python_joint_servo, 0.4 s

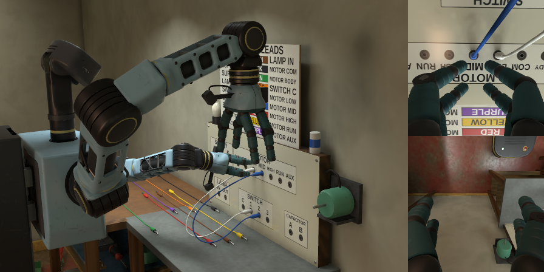R joints 18 136 4 93 -42 108 95, 320 -420 443, 0 0 -100, 0 100 0, 112, tips 19 -66 131, 19 66 131, -19 66 131, -19 -66 131. L joints 55 29 -60 109 -3 -76 -25, 633 87 246, 96 0 -28, 0 100 0, 22, tips 19 19 131, 19 -19 131, -19 -19 131, -19 19 131. Torso joints 684. Base. Camera -236 -1310 691, 45 87 -20, 88 -47 -3
right.servo_j([0.315, 2.371, 0.068, 1.625, -0.739, 1.893, 1.662])
right.gripper.move(0.112)
right.move_thumb(0.019, -0.066, 0.131)
right.move_index(0.019, 0.066, 0.131)
right.move_middle(-0.019, 0.066, 0.131)
right.move_ring(-0.019, -0.066, 0.131)
left.servo_j([0.966, 0.505, -1.047, 1.907, -0.051, -1.319, -0.438])
left.gripper.move(0.022)
left.move_thumb(0.019, 0.019, 0.131)
left.move_index(0.019, -0.019, 0.131)
left.move_middle(-0.019, -0.019, 0.131)
left.move_ring(-0.019, 0.019, 0.131)
torso.move(0.684)
base.move(0.000, 0.000, 0.000)

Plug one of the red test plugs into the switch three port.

right.servo_j([0.313, 2.372, 0.070, 1.623, -0.738, 1.894, 1.662])
left.servo_j([0.944, 0.641, -0.955, 2.082, 0.090, -1.635, -0.407])
